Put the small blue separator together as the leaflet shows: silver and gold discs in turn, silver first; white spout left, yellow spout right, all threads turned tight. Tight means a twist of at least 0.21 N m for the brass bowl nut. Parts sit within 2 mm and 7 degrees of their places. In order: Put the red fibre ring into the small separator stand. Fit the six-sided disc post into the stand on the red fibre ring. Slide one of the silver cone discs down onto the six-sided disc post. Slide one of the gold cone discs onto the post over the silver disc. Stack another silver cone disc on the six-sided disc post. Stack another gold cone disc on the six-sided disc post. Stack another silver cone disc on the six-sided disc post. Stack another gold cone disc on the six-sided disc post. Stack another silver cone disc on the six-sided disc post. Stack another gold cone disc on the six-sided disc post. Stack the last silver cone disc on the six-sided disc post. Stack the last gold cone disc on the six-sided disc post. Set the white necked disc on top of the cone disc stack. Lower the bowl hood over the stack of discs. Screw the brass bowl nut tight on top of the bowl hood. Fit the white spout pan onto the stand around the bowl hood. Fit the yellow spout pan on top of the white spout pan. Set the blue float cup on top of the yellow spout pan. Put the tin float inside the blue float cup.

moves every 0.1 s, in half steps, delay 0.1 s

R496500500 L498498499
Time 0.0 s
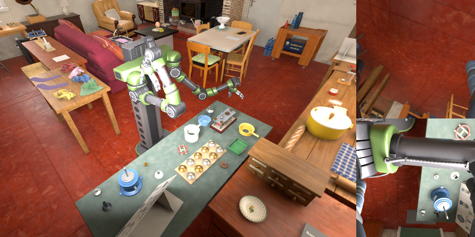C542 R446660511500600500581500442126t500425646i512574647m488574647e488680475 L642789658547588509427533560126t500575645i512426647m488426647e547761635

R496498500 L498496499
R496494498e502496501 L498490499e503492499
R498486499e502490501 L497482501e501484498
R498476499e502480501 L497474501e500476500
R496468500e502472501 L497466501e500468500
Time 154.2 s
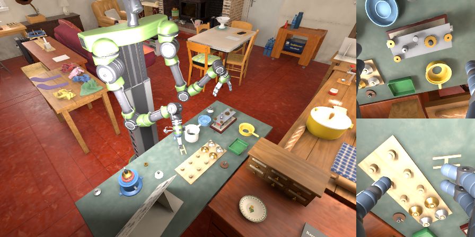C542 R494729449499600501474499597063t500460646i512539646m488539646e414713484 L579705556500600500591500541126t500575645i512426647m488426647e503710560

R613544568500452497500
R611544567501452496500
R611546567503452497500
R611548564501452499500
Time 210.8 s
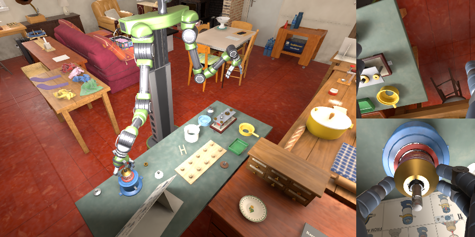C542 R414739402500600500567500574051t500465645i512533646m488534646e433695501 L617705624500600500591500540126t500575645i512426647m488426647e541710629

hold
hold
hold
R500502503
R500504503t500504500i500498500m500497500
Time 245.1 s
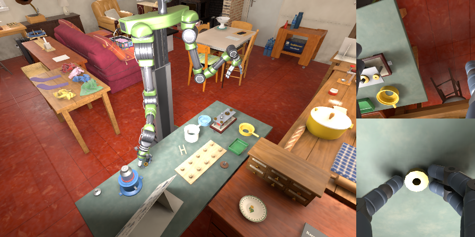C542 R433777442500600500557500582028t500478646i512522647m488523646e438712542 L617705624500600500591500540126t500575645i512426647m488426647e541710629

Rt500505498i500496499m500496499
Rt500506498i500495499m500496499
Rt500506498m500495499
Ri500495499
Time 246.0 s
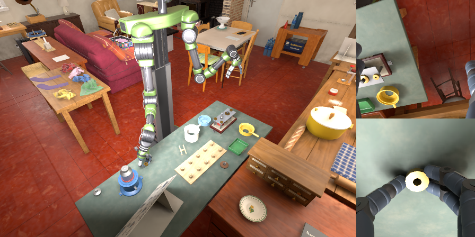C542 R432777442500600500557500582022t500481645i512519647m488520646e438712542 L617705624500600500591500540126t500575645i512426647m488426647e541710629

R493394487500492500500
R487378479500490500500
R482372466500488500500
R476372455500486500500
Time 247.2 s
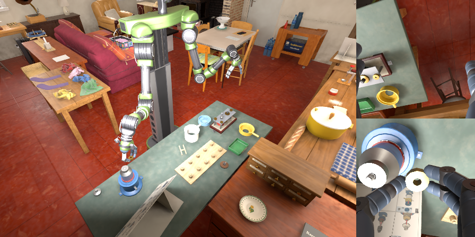C542 R420724415500600500539500592022t500481645i512519647m488520646e434703513 L617705624500600500591500540126t500575645i512426647m488426647e541710629

R460484423500490500500
R475520454
R490532482
R496520496497498500500
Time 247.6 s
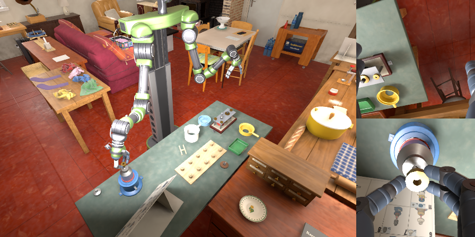C542 R414722402500600501534499594022t500481645i512519647m488520646e430694500 L617705623500600500591500540126t500575645i512426647m488426647e541710629

hold
hold
R500498503
hold
hold
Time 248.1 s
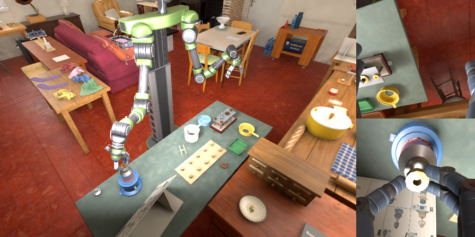C542 R413724402500600500534500594022t500481645i512519647m488520646e430694500 L617705624500600500591500540126t500575645i512426647m488426647e541710629

hold
R502496504
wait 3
R500498503
R500500503501500501500
R500502503
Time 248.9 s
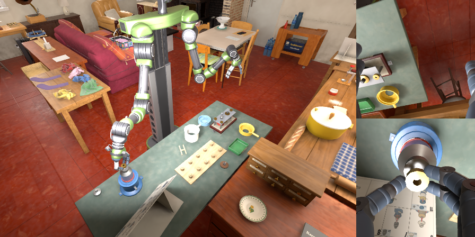C542 R414724402500600500534500594022t500481645i512519647m488520646e430694500 L617705624500600500591500540126t500575645i512426647m488426647e541710629

R500504503
R500506503501500501500
R500506503
R500506503
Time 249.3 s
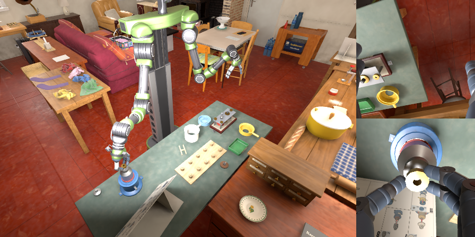C542 R414725402499600501534500594022t500481645i512519647m488520646e430694500 L617705624500600500591500540126t500575645i512426647m488426647e541710629

R500504503
R500504503
hold
hold
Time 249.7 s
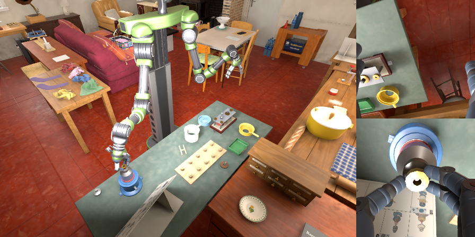C542 R414726402499600501534499594022t500481645i512519647m488520646e431694500 L617705623500600500591500540126t500575645i512426647m488426647e541710629

hold
R502498504499502499500t500509497i500492497m500493497
R502498507497510497500t500512496i500490496m500490496
R502498507497548497500i500490496
R502496507499592499500t500513495
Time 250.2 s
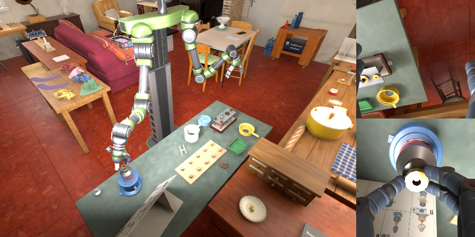C542 R414726402499600501535500594021t500480645i512518646m488518646e431695501 L617705623500600500591500540126t500575645i512426647m488426647e541710629

R503496506500624500500t500514495i500491497m500491497
R503496506500640503500
R503496506500644503500
R502496504500646503500
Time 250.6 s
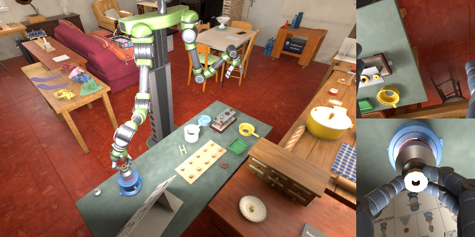C542 R414726402501600500582499558020t500480645i512516646m488517645e433691496 L616705623500600500592500540126t500575645i512426647m488426647e541710629

R503496503501644501500
R502496504501636501500t500511496i500494498m500494498
R502496504501598501500t500504499i500498499m500498499
R502496504501546501500t500499500i500501500m500501500
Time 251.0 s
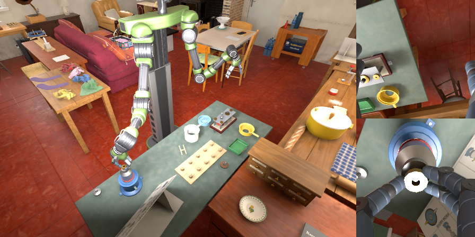C542 R414727402501600500598499480020t500480645i512517646m488517645e434680485 L616705623500600500592500540126t500575645i512426647m488426647e541710629

R504496504501472501500t500498500i500502500m500502500
R504496504500414500500t500497500i500503500m500503500
R502498504500376500500m500502500
R499498504500362500500
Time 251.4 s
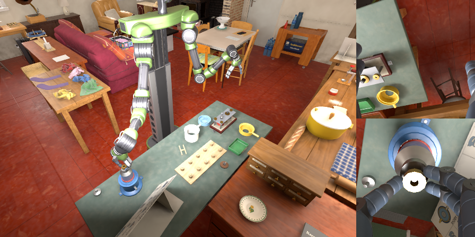C542 R414726403500600500597500478026t500476645i512519646m488520645e435679485 L617705623500600500591500540126t500575645i512426647m488426647e541710629

R497498503499358501500t500502499
R497498503499356501500
R497498503497356500500
R499498504497364500500t500499500i500498501m500498501
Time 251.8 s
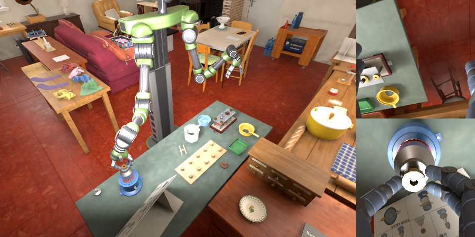C542 R414726403500600501583499555028t500475645i512520646m488521645e434691496 L617705624500600500591500540126t500575645i512426647m488426647e541710629

R497496503497404500500t500502500i500499500m500500501
R497496503499458501500t500506499i500496499m500497500
R499498501500530500500t500513496i500492497m500492497
R500500503500588500500t500500501i500500501m500499500
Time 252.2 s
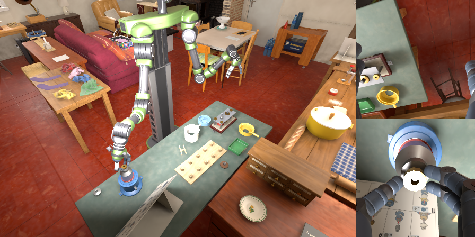C542 R414726403500600500536500593025t500477645i512519646m488520646e431695501 L617705624500600500591500540126t500575645i512426647m488426647e541710629

R502498504500626500500t500504499i500497500m500497500
R502498504499640501500t500509497i500493498m500494499
R500498503499644501500t500513495i500490496m500491497
R500496503500646503500t500513495m500493497
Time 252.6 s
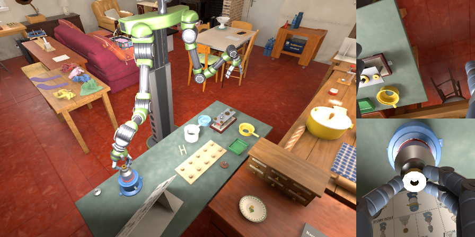C542 R414726403501600500581499558021t500478645i512517646m488516646e434691496 L617705623500600500591500540126t500575645i512426647m488426647e541710629

R500496503501646501500t500514495i500490497m500492497
R500494503501638501500t500511497i500493498m500494498
R500494506500598503500t500504499i500498499m500498499
R500496506502546504500t500499500i500501500m500501500
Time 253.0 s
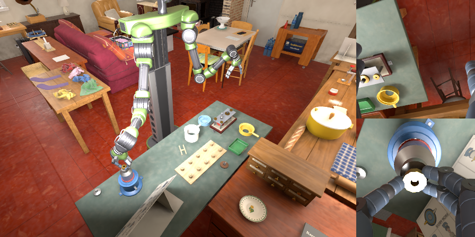C542 R414727402501600500599499489020t500479644i512516646m488515645e434680485 L616705623500600500592500540126t500575645i512426647m488426647e541710629

R502496504501472501500t500498500i500502500m500502500
R502496504501414499500t500498500i500502500m500502500
R500496506500376500500
R499496504499362501500
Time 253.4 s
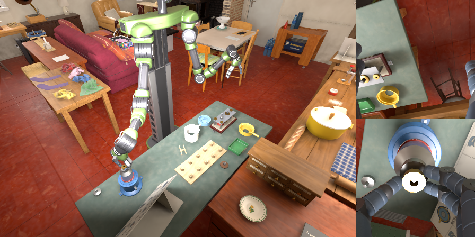C542 R414727402501600500598499478025t500476645i512518646m488517645e435680485 L617705623500600500591500540126t500575645i512426647m488426647e541710629

R499498504499358501500
R497498503499358501500
R497498503499358501500t500501499
R497498503499366501500t500499500i500499500m500500501
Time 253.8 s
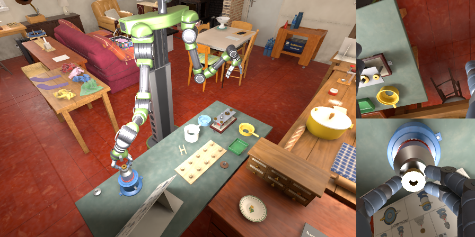C542 R414726403501600501583499556027t500475645i512519646m488518645e434691496 L617705624500600500591500540126t500575645i512426647m488426647e541710629

R497498503497404500500t500503500
R497498503497456500500t500508498i500495499m500496499
R499496501499530499500t500513496i500491497m500491497
R500498503500588500500
